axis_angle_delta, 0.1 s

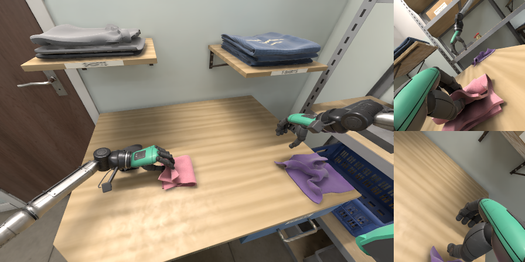R 446 -431 946, 9 1 -100, 99 11 9, 48, tips 14 15 125, 21 78 125, 4 78 125, -13 78 121, -27 80 109. L 475 7 841, -1 -66 -75, 3 75 -66, 2, tips 15 -44 122, 20 -62 126, 3 -59 126, -13 -52 121, -28 -54 110. Base. Head -12 36. Camera 129 -18 1329, 73 -17 -66, -21 -98 2

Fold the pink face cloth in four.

right position: 0.0 0.0 0.0; gripper: 4.8; thumb: 0.0 0.0 0.0; index: 0.0 0.0 0.0; middle: 0.0 0.0 0.0; ring: 0.0 0.0 0.0; little: 0.0 0.0 0.0
left position: 0.0 0.2 -0.3; rotation: -0.91 0.41 -0.06 0.9; gripper: 0.0; thumb: 0.4 -2.5 -1.4; index: 0.0 2.2 -0.9; middle: 0.1 1.0 -0.5; ring: 0.0 0.0 0.0; little: 0.0 0.0 0.0
base: 0.0 0.0 0.0
